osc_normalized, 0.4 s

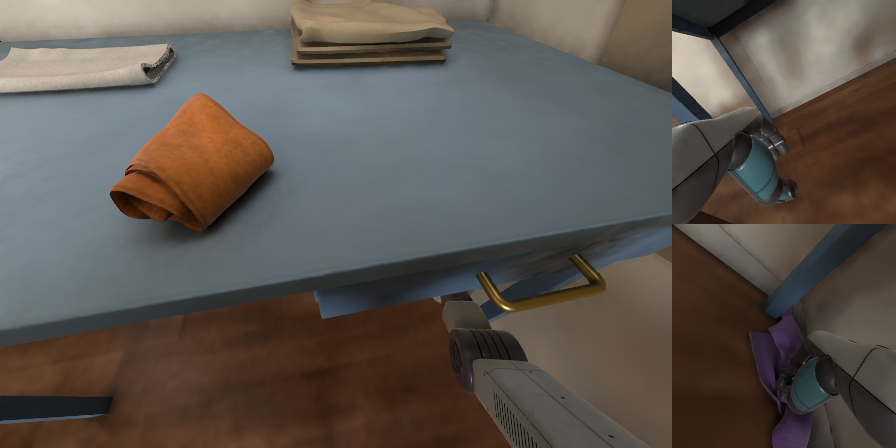R 908 -427 25, -7 -25 -97, 97 -26 0, 0, tips 22 55 150, 30 68 153, 6 70 152. L 195 541 342, 19 -6 -98, -95 -26 -17, 46, tips 21 -25 153, 30 -91 155, 6 -91 155. Base. Head 0 52. Camera 339 0 943, 62 0 -79, 0 -100 0

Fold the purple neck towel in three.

[-0.026, 0.012, 0.067, -0.001, -0.005, -0.006, 1.00, -0.001, 0.006, -0.002, 0.003, -0.007, -0.003, 0.000, -0.006, -0.005, 0.000, 0.000, 0.000, 0.000, 0.000, 0.000, 0.23, 0.000, 0.000, 0.000, 0.000, 0.000, 0.000, 0.000, 0.000, 0.000, 0.000, 0.000, 0.000, 0.000, 0.000]
